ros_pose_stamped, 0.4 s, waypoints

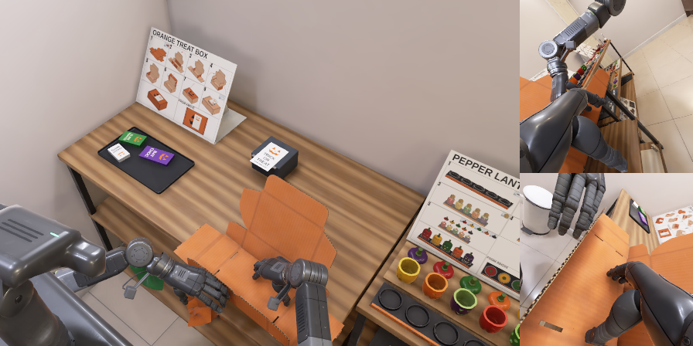R 477 -31 815, 3 2 -100, 12 99 2, 96, tips 16 -11 122, 21 106 124, 4 107 125, -13 107 121, -28 104 102. L 324 85 824, 11 -33 -94, -27 90 -35, 96, tips 16 12 123, 21 -102 125, 4 -107 125, -19 -109 121, -29 -103 103. Base. Camera -27 -389 1958, 53 42 -74, 61 -79 -1
right_pose: {position: {x: 0.4770, y: -0.0306, z: 0.8151}, orientation: {x: 0.061, y: 0.998, z: 0.011, w: 0.016}}
right_gripper: {position: 0.0960}
right_thumb: {thumb_x: 0.0164, thumb_y: -0.0107, thumb_z: 0.1224}
right_index: {index_x: 0.0211, index_y: 0.1058, index_z: 0.1241}
right_middle: {middle_x: 0.0041, middle_y: 0.1068, middle_z: 0.1251}
right_ring: {ring_x: -0.0127, ring_y: 0.1068, ring_z: 0.1213}
right_little: {little_x: -0.0279, little_y: 0.1040, little_z: 0.1024}
left_pose: {position: {x: 0.3244, y: 0.0850, z: 0.8240}, orientation: {x: -0.146, y: 0.973, z: -0.174, w: 0.032}}
left_gripper: {position: 0.0960}
left_thumb: {thumb_x: 0.0156, thumb_y: 0.0122, thumb_z: 0.1230}
left_index: {index_x: 0.0205, index_y: -0.1020, index_z: 0.1254}
left_middle: {middle_x: 0.0038, middle_y: -0.1067, middle_z: 0.1250}
left_ring: {ring_x: -0.0193, ring_y: -0.1089, ring_z: 0.1209}
left_little: {little_x: -0.0292, little_y: -0.1029, little_z: 0.1031}
base: {forward: 0.0000, left: 0.0000, turn_left: 0.000}

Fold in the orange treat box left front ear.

right_pose: {position: {x: 0.4715, y: -0.0359, z: 0.7949}, orientation: {x: 0.060, y: 0.998, z: -0.022, w: 0.003}}
right_gripper: {position: 0.0870}
right_thumb: {thumb_x: 0.0154, thumb_y: -0.0067, thumb_z: 0.1234}
right_index: {index_x: 0.0211, index_y: 0.1064, index_z: 0.1243}
right_middle: {middle_x: 0.0030, middle_y: 0.1006, middle_z: 0.1283}
right_ring: {ring_x: -0.0127, ring_y: 0.1067, ring_z: 0.1213}
right_little: {little_x: -0.0278, little_y: 0.1040, little_z: 0.1025}
left_pose: {position: {x: 0.2971, y: 0.0858, z: 0.8058}, orientation: {x: -0.146, y: 0.965, z: -0.213, w: 0.035}}
left_thumb: {thumb_x: 0.0155, thumb_y: 0.0125, thumb_z: 0.1231}
left_index: {index_x: 0.0207, index_y: -0.1061, index_z: 0.1236}
left_middle: {middle_x: 0.0037, middle_y: -0.1065, middle_z: 0.1250}
left_ring: {ring_x: -0.0153, ring_y: -0.1063, ring_z: 0.1221}
left_little: {little_x: -0.0281, little_y: -0.1049, little_z: 0.1025}
base: {forward: -0.0001, left: 0.0001, turn_left: 0.000}
